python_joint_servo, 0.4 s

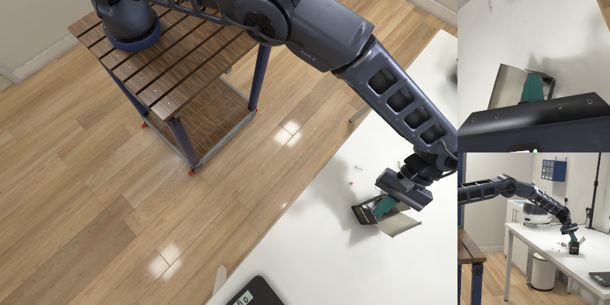R joints -99 72 10 44 -56 71 -53, 72 938 86, 64 19 -74, 3 -97 -23, 0. Camera 394 648 719, -23 -21 -95, -69 72 1
arm.servo_j([-1.722, 1.256, 0.173, 0.767, -0.970, 1.242, -0.921])
arm.gripper.move(0.000)

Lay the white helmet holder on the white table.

arm.servo_j([-1.713, 1.243, 0.170, 0.803, -0.973, 1.223, -0.909])
